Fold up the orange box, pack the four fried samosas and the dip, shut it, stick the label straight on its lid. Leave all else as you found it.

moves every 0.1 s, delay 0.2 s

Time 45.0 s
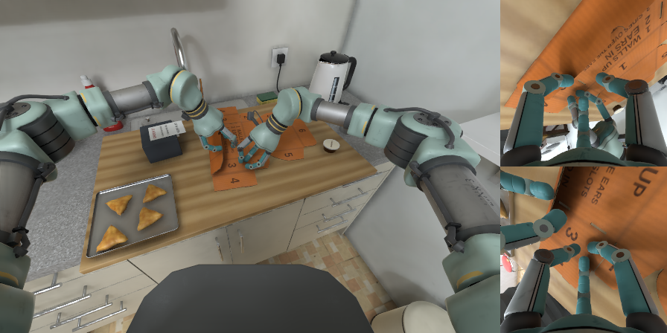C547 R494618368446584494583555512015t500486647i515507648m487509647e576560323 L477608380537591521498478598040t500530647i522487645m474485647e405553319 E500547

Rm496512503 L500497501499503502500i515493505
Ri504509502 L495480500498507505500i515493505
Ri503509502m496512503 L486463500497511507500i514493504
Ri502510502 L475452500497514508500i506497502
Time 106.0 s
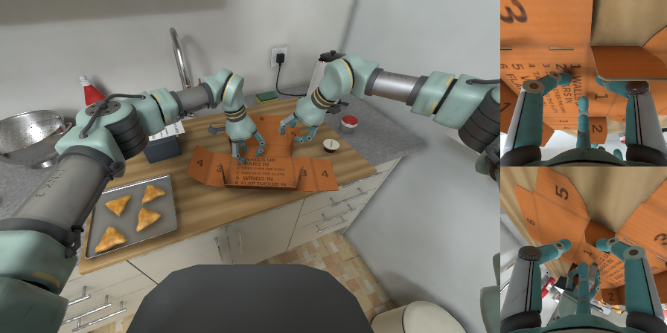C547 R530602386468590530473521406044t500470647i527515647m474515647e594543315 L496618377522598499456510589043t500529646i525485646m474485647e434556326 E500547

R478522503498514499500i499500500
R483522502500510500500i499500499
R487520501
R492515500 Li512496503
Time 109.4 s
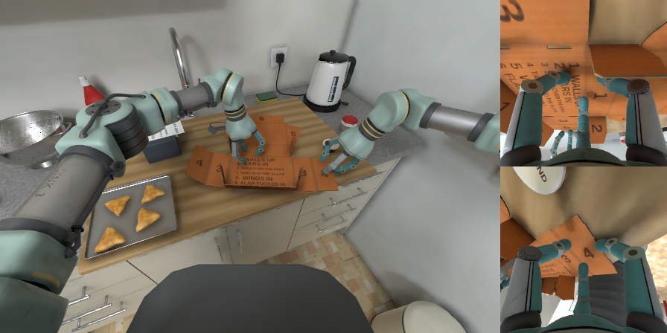C547 R559617361460591506532520407043t500470647i525515646m474515647e618551297 L496618377522598499456510589046t500532647i527484647m474485647e434556326 E500547

R499497499502500514500
R500494499502500516500i498499501 Li508498503
R501492499502500517500 Lt500500501
R501489499502500515500i496498500 Lt500499500i508499503
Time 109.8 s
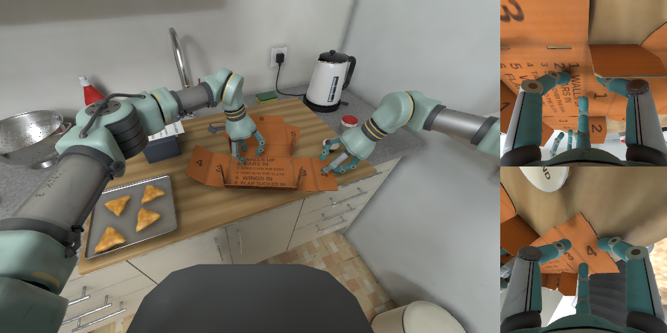C547 R559616361452587507530524408046t500470647i529516646m474515647e619553295 L496618377522598500456510589045t500531647i527484647m474485647e434556326 E500547

R500488499502500512500i494497499
R497486499i492496499
R494486500i491496498 Li507500503
R490485500500500499500i491495498e497489505
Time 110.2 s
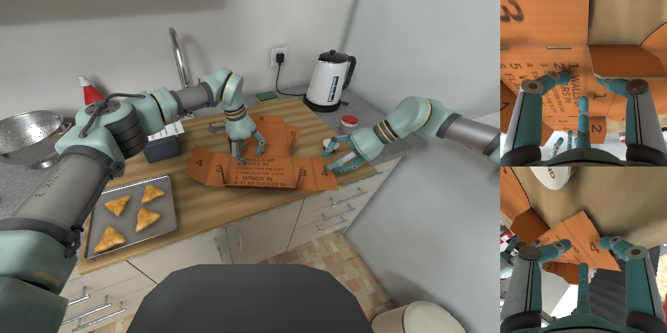C547 R560613360437577509525532408048t500470647i531518648m474515647e623557290 L495618377522598500456510589045t500531647i527484647m474485647e434556326 E500547

R486484500499500497500i490495497e494487508 Lt500499500
R482484500499500497500i490494497
R479485501499500497500i489494497 Li507500503
R479487501499500497500 Lt500498500
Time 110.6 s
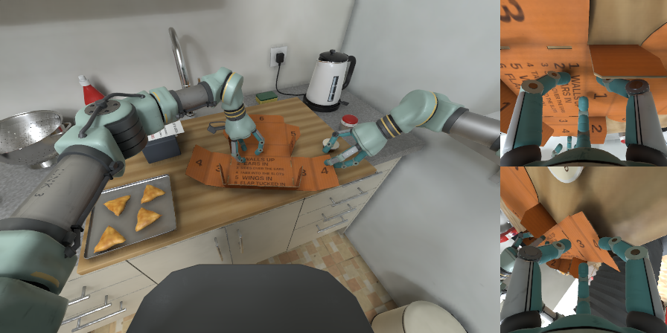C547 R558608361437577510525532409047t500470647i530517647m474515647e623553290 L495617377522598499456510589045t500531647i527484647m474485647e434556326 E500547

R481490501499500497500
R497496500500500499500i499499501
R516503499501500502500i501501501
R529511498i503501501 Li508501503
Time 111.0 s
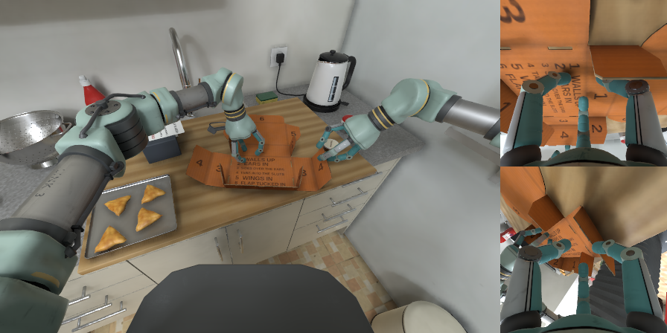C547 R552603361441580509526530408039t500470647i520512644m474515647e620550294 L495618377522598499456511589044t500530647i526484647m474485647e434556326 E500547

R530517498500500502500i504502501
R522522498500500500500i504502501
R513524499500500498500i504502501 Li508501503
R502521500500500497500
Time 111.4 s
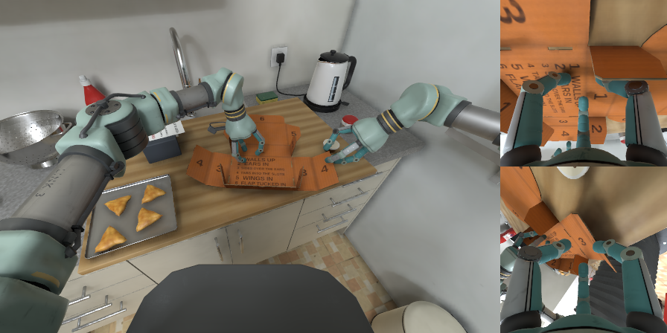C547 R560606360439579510526531408041t500470647i522513646m474515647e623552290 L495618377522598499456511589044t500530647i526484647m474485647e434556326 E500547

R494514501499500497500
R487506501499500499500 Li508502502
R483501500500500501500
R482496500501500503500 Lt500500501
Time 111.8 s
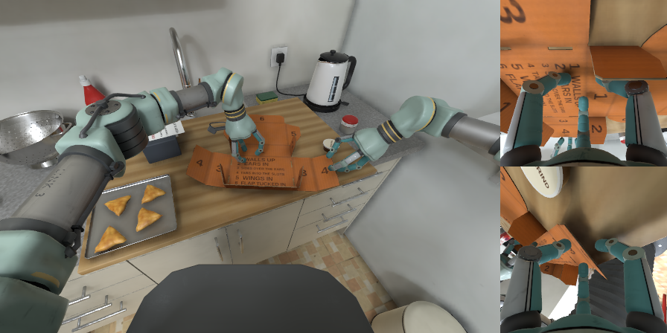C547 R563614360441580509526530408043t500470647i525515647m474515647e623555290 L495618377522598499456511589044t500530647i526484647m474485647e434556326 E500547

R484493500501500504500 Lt500500501
R489493500 Lt500501500
R494496500500500502500 Li508503502
hold
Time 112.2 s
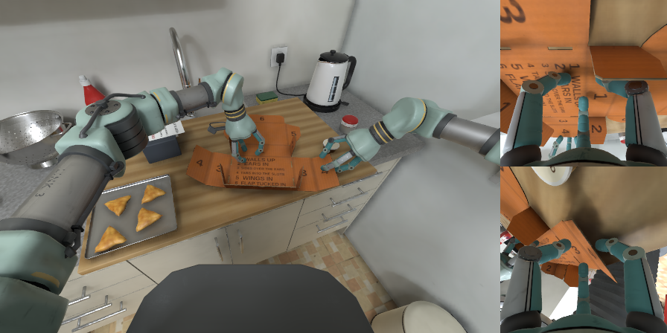C547 R557614361439579510526531408043t500470647i525515647m474515647e622556292 L495618377522598499456510589044t500529647i526484647m474485647e434556326 E500547

hold
hold
R497496500t500505500i496497500m505498500 Lt500500501
R494493500500500499500 Li509503503
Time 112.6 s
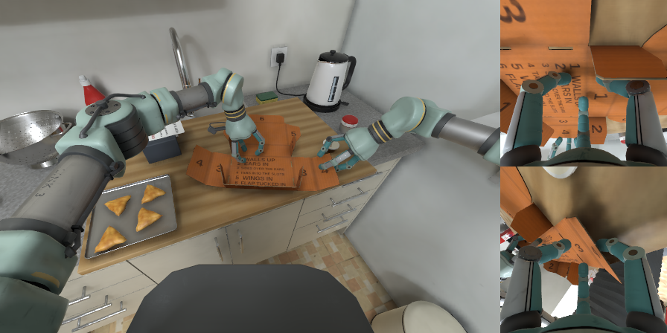C547 R556613361438578510525531408044t500470647i525515647m474515647e622556292 L495618377522598499456511589044t500530646i526485646m474485647e434556326 E500547

R490492501499500495500t500505500i495497500m505498500
R488495501499500491500t500505500i495497500m505497500
R488497500498500488500t500505500i499500500m505497500
R489498500498500488500t500505500m505497500 Lt500499501
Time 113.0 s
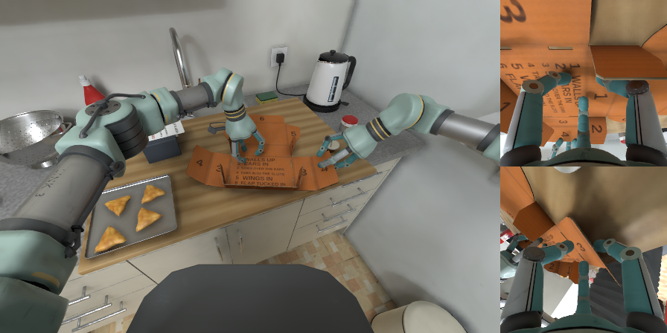C547 R554611361440580509526530408034t500475647i522512647m478513647e621555293 L495618377522598499456510589044t500530647i526485647m474485647e434556326 E500547

R491498500498500488500t500505500m505497500
R493498500498500489500t500505500m505497500
R496499500498500489500t500505500m505497500
R497500500499500489500t500505500m505497500 Li509503502
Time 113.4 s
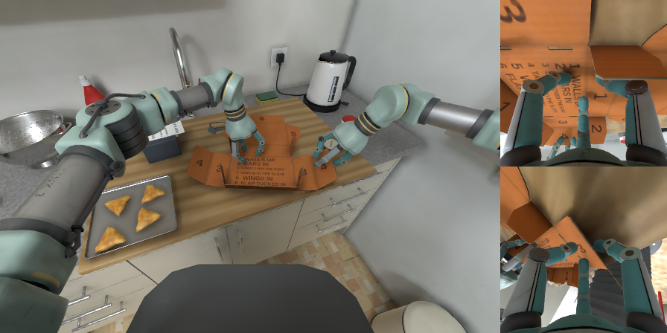C547 R551611361453588507530524408026t500481647i523513647m484509647e617550297 L496618377522598499456510589044t500530647i526485647m474485647e434556326 E500547

R499500500499500490500t500505500m505497500
R500501499499500491500t500505500m505497500
R502500499499500494500t500505500m505497500
R502500499499500496500t500505500m505497500 Lt500500499
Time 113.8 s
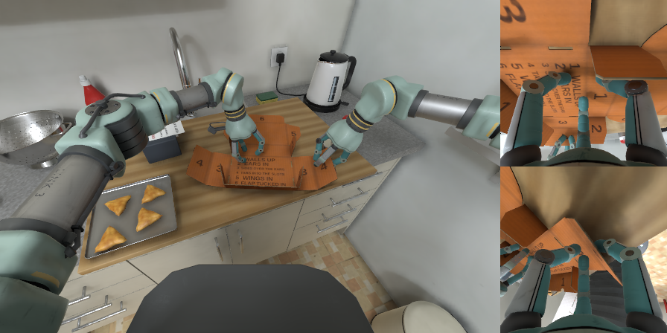C547 R551611361464593505533518407018t500487647i523513647m490506647e614546301 L496618377522598499456510589044t500530647i526485647m474485647e434556326 E500547

R502500499t500505500m505497500 Lt500500499
R501500500i498499499m502499499
R500500500500500499500t500506497i491494497m509494495 Li509503502
Rt500504498i493496498m506495496 Lt500499501
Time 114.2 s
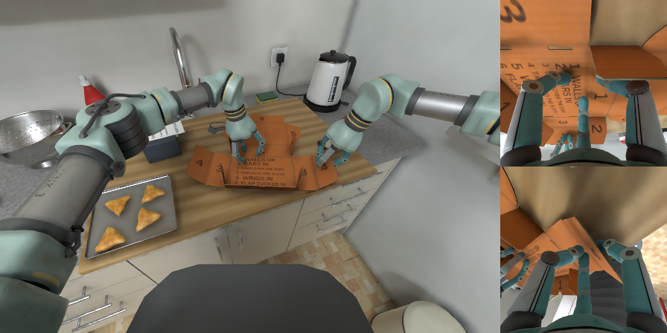C547 R552612360469595505533515407011t500492647i522513647m494504648e612544302 L496618377522598499456511589044t500530646i526485646m474485647e434556326 E500547

R499499500t500504498
hold
Rm505495497
R497498500500500499500t500503498m505496497
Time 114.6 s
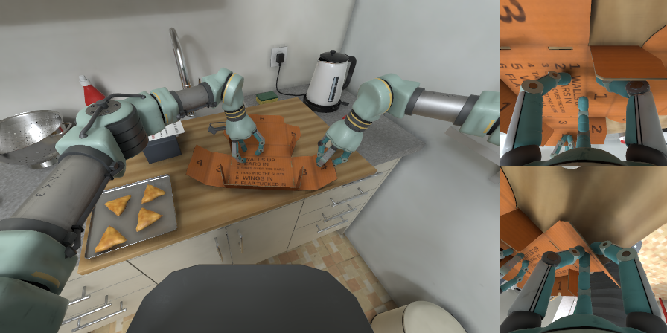C547 R553612360469595505533515407005t500493647i517510645m495504647e612544302 L496618377522598499456510589044t500530646i526485646m474485647e434556326 E500547

R489492501499500493500e483486513
R480485501498500484500 Li509504503
R472480502496500475500
R468481502495500469500
R466483502495500467500
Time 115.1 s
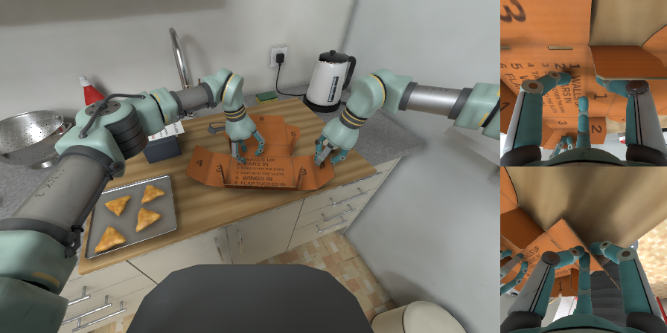C547 R550610361477597503535512407006t500493646i517510645m496505647e607540306 L495618377521598500456510589044t500530646i526485646m474485647e434556326 E500547

R464485502495500468500t500502498m504496497
R464488502496500473500
R465491501497500479500m504497497
R471494501498500486500 Li509504502
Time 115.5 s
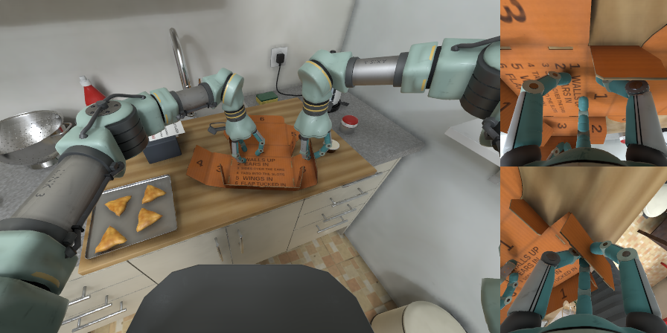C547 R540604361515599497535492407006t500493646i517510646m496505647e581527317 L496618377522598499456511589044t500530647i526485647m474485647e435556326 E500547

R478496501499500491500
R488498500
R498499500500500501500
R516499499502500515500t500502499e542499494
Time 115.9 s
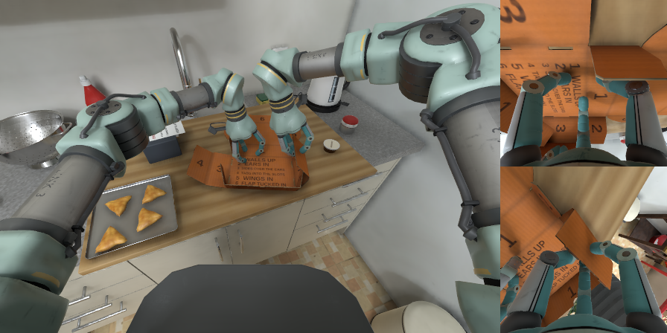C547 R530601362535593494533482407006t500493646i517510646m496505647e559524321 L496618377522598499456511589044t500530647i526485647m474485647e435556326 E500547

R532497498504500529500t500508496i491495496m511493493
R544500497506500541500t500513493i486492492m516489488 Li510504502
R547506496507500546500t500515492i484490491m519487486
R541510497506500540500t500517490i484490490m521485483
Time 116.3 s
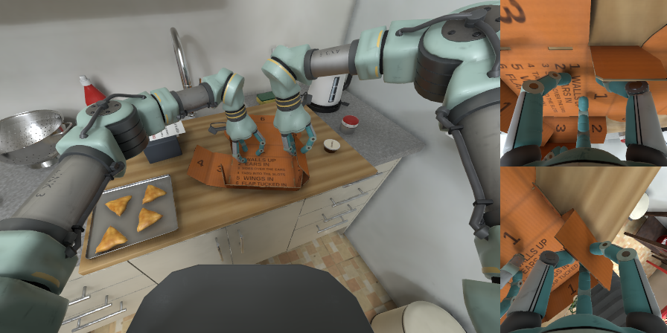C547 R533601362522597496535489407004t500493646i515509645m496505646e572523319 L496618377522597499456511589044t500530647i526485647m474485647e436556326 E500547

R524507498504501524500t500518489i483490490m523484481
Ri485491490m522484481
Rt500514493i490494494m518487487 Li509504502
R498499500500500500500
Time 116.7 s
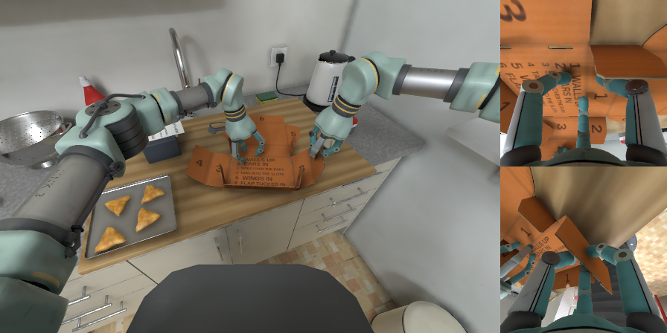C547 R545603361474597504534513407000t500495645i511506643m497505646e605536306 L495618377521598499456510589044t500530647i527485646m474485647e433556326 E500547

Lt500500501i509504502
Rm518486486
hold
hold
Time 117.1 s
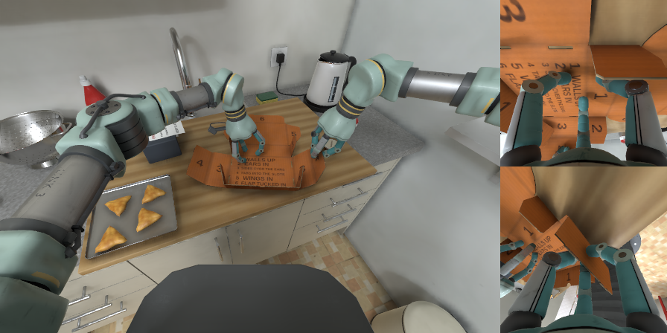C547 R546603361472596504534514407000t500495646i511506643m497505647e607537305 L496618377522598499456511589044t500530647i526485646m474485647e435556326 E500547

Rt500512492i491495494m516487487
Rt500501497i497498499m505494494
Rt500488500i505503502m490502499
Rt500484501i508504503m484506500 Li508504502
Ri509505503
